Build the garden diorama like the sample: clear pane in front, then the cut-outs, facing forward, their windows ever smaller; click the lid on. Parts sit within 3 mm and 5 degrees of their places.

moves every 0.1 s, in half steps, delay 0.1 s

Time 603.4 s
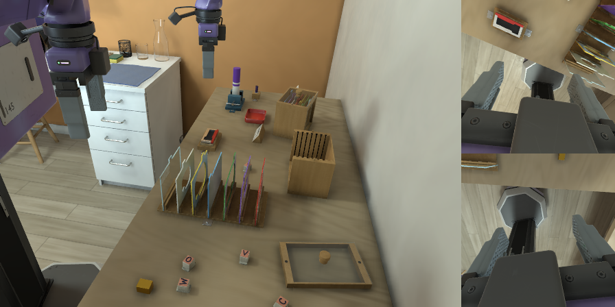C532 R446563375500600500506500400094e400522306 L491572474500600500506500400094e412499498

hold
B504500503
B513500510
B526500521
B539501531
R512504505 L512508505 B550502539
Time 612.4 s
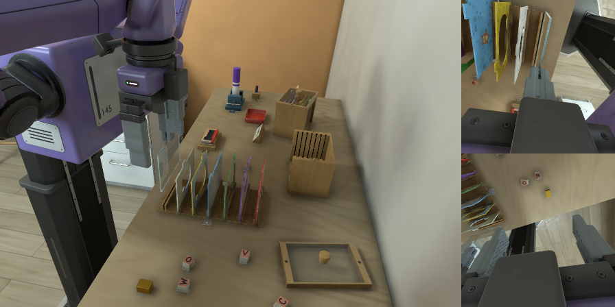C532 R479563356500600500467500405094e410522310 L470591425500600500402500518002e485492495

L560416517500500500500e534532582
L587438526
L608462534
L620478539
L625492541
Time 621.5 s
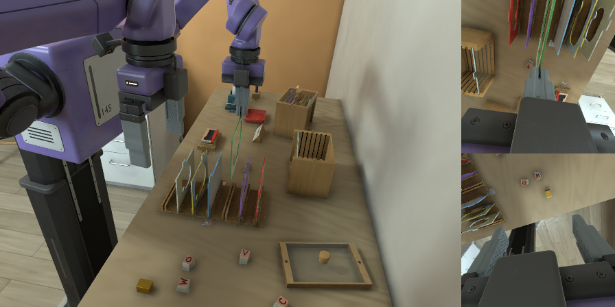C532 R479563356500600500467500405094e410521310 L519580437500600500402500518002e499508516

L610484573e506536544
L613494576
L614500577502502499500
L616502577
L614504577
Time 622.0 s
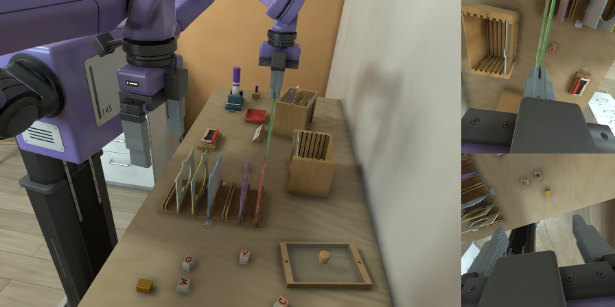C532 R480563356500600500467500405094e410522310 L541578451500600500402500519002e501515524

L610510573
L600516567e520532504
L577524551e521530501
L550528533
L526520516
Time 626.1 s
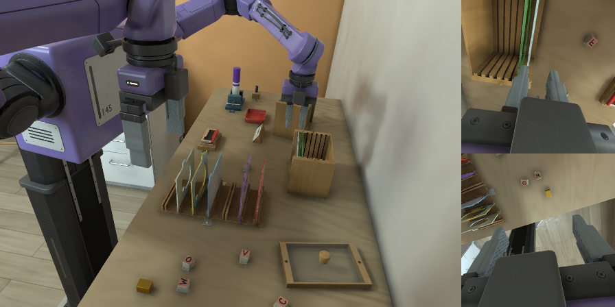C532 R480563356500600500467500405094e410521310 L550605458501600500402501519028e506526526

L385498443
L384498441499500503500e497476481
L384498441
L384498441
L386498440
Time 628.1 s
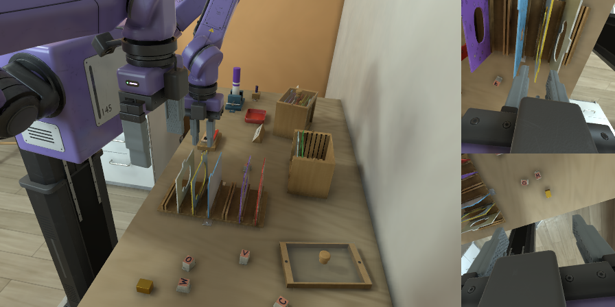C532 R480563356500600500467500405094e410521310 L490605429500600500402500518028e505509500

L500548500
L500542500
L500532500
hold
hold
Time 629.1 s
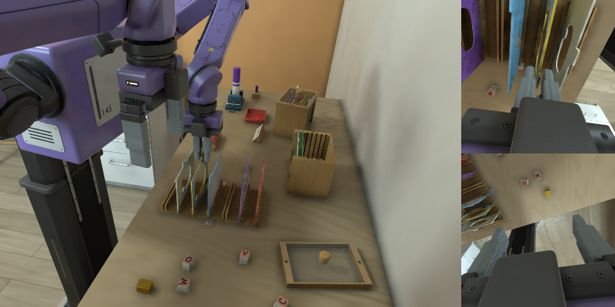C532 R480563356500600500467500405094e410522310 L490615429500600500402500518002e508512495

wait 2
L500486500
L500466500
L500438500
L500414500e476476541
L500392500e468472549
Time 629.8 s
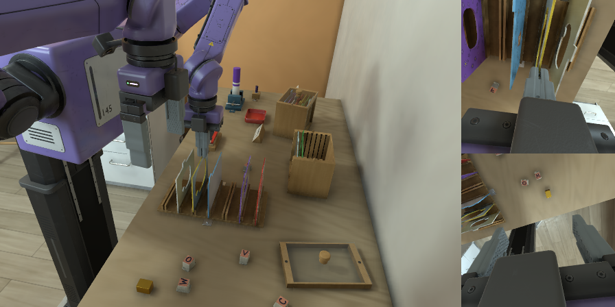C532 R480563356500600500467500405094e410522310 L490609428500600500402500518002e505509500

L503382501e465472551
L512384505e464476549
L526396512
L554416523
L581436533
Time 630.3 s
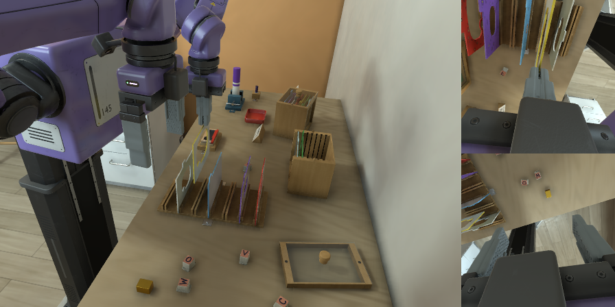C532 R479563356500600500467500405094e410522310 L493585430500600499402500518002e498505511

L604460543
L615478548
L622492549e515540539
L623498551
L625502550502502499500
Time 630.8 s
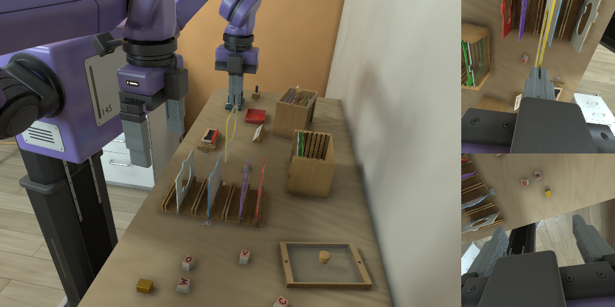C532 R480563356500600500467500405094e410522310 L515578438499600499402499518002e500512521

L626502552
L626502552
L626502552e519530506
L626502552e521530498
L623504551e525530492
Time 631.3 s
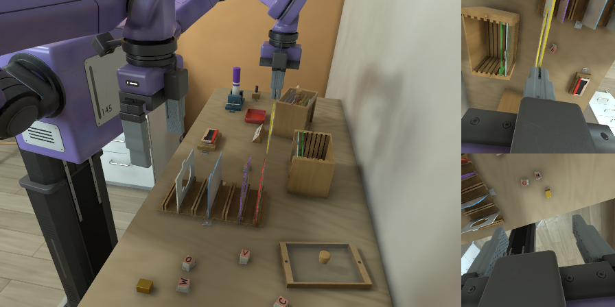C532 R480563356500600500467500405094e410522310 L541578449499600500402499519002e503518523

L618510549
L606516543
L580524532
L552526519
L525522510
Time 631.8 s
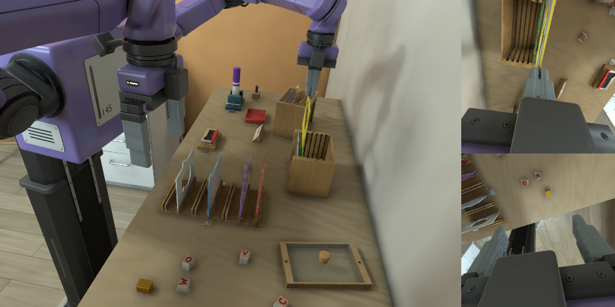C532 R480563356500600500467500405094e410521310 L564581458499600500402499519002e508523520

hold
L503504501
hold
hold
L500512500
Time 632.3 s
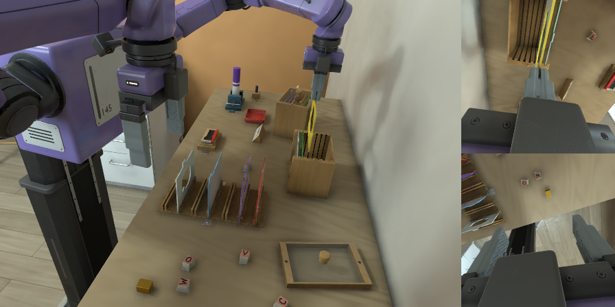C532 R480563356500600500467500405094e410521310 L566583458500600500402500519002e509523519

L500524500
L500532500
L500532500
L500534500
L500540500
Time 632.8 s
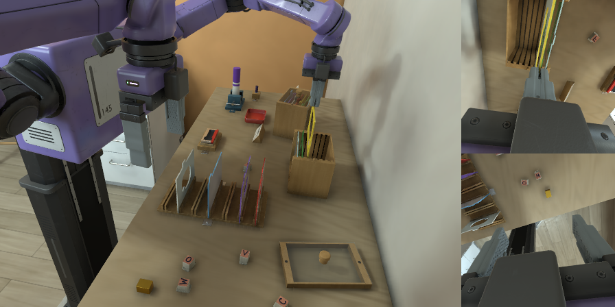C532 R480563356500600500467500405094e410521310 L566589458500600500402500519002e509525520

L500556500e508526507
L500572500
L500584500
L500588500
L500582500
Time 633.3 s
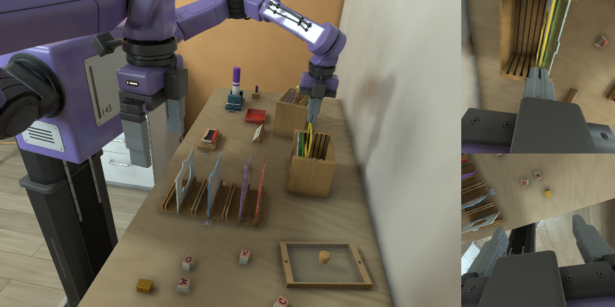C532 R480563356500600500467500405094e410521310 L566603458500600500402499519002e512531520

L497570499
L498552501
L500534500
L500518500
hold
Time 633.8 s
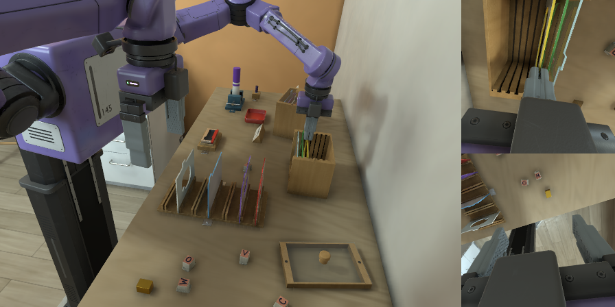C532 R480563356500600500467500405094e410521310 L566614458500600500402500519002e513535519

hold
hold
L500500500500500500526
hold
hold
hold
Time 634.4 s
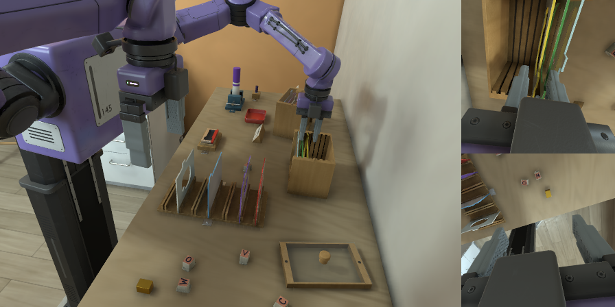C532 R480563356500600500467500405094e410521310 L566615458500600500402500519028e513535519

L500490500
L499474498e495496507
L490458489
L476452474
L456458451
L434468425500500500500
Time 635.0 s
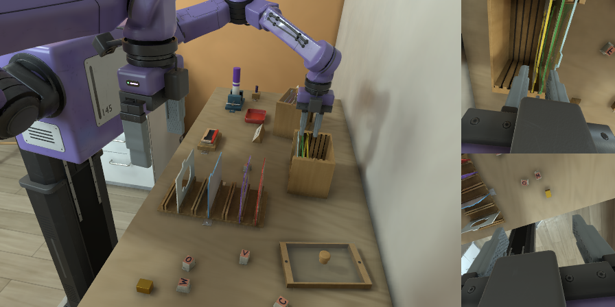C532 R480563356500600500467500405094e410522310 L562607454500600500402500519028e512532519

L418480407e504472462
L411488397e507474452
L408494396e509476442
L407496394e507472432
L409496398e507476428
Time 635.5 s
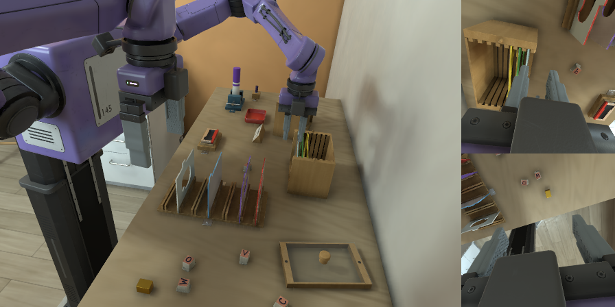C532 R480563356500600500467500405094e410521310 L544604434500600500402500519028e514525508

L413496400
L426496414
L444498436
L464498460
hold
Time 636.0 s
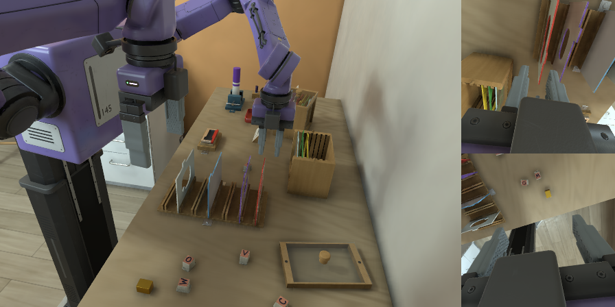C532 R480563356500600500467500405094e410521310 L530604418500600500402500519028e514521495

hold
L499500498500498500500
hold
L500500500
L500504500
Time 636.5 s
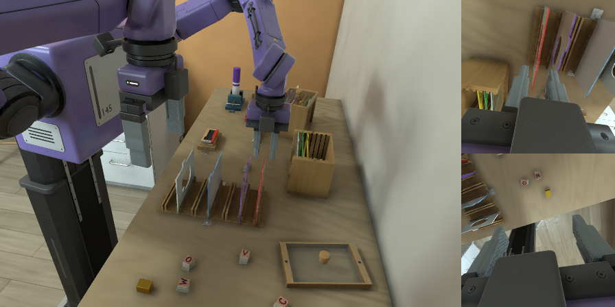C532 R480563356500600500467500405094e410522310 L529604416500600500402500518028e513521494

L501520502
L500538500
L500548500e513526496
L500548500
L500540500
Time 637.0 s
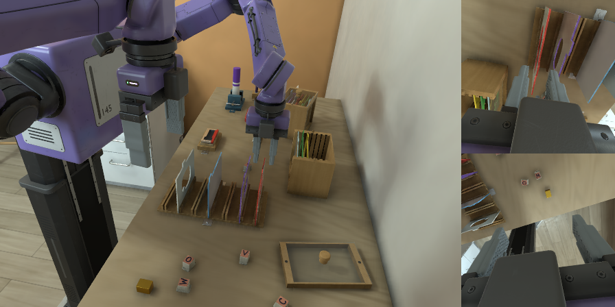C532 R480563356500600500467500405094e410521310 L529610416500600500402500518028e515524493

L500532500
L500520500
hold
hold
L500500500500500500472
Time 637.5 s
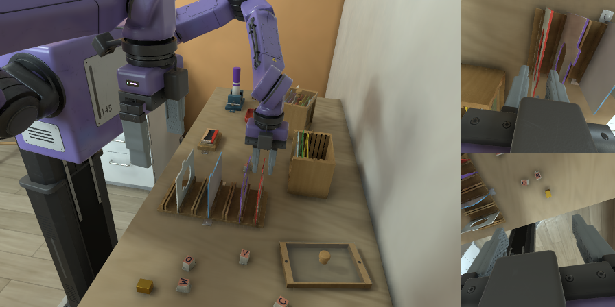C532 R480563356500600500467500405094e410521310 L529615416500600500402500518028e516526492

hold
hold
hold
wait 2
L500486500
L500468500
